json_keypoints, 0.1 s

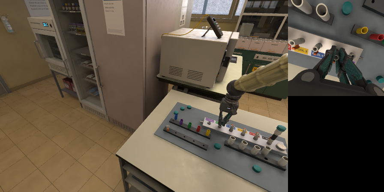R 786 -385 88, -2 -1 -100, 37 93 -1, 11. Base. Camera 138 11 672, 82 11 -56, 13 -99 0
{"arm": {"points": [788.4, -384.6, 207.8, 780.6, -399.5, 88.0, 792.1, -371.0, 87.7]}, "base": [0.0, 0.0, 0.000]}

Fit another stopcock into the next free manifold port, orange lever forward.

{"arm": {"points": [788.3, -384.5, 197.9, 782.6, -394.4, 78.1, 790.1, -375.9, 77.8]}, "base": [0.1, 0.0, 0.000]}
